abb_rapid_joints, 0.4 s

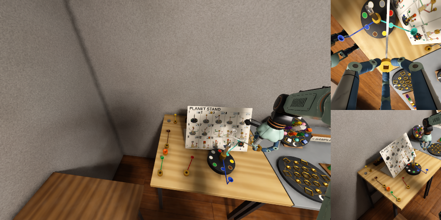R joints 22 22 92 3 59 38, 472 -191 226, -1 0 -100, 48 -88 0, 27, tips 0 -21 146, 19 11 146, -19 11 146. Torso joints 288. Base. Camera 57 221 733, 79 10 -61, 12 -99 0
MoveAbsJ [21.9,22.5,92.0,2.6,59.2,38.1], vmax, fine, tool0;
g_MoveTo 26.8;
Set_thumb [0.0,-20.8,146.0];
Set_index [18.6,10.8,146.0];
Set_middle [-18.8,11.0,146.0];
Set_torso [287.9];
Set_base [0.0,0.0,0.0];

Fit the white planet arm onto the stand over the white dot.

MoveAbsJ [10.3,22.0,91.3,1.1,60.1,24.9], vmax, fine, tool0;
g_MoveTo 11.9;
Set_thumb [0.0,-12.5,142.6];
Set_index [7.0,4.5,140.6];
Set_middle [-7.2,4.5,140.6];
Set_base [-0.2,0.0,0.0];
